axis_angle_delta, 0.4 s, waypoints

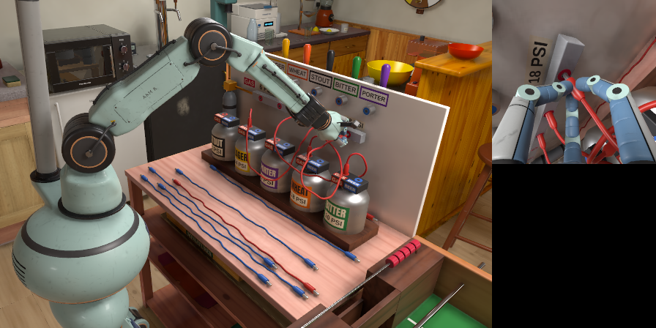R 742 -178 282, 82 10 -57, -58 13 -80, 9, tips 0 -10 144, 13 4 145, -14 4 145. Base. Camera -305 -945 844, 57 67 -47, 78 -63 3

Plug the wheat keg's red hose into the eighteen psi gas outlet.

position: 1.4 0.0 0.1; rotation: 0.36 -0.81 -0.47 0.1; gripper: 0.0; thumb: 0.0 0.9 -0.5; index: -1.7 -0.7 -0.9; middle: 1.8 -0.7 -0.9
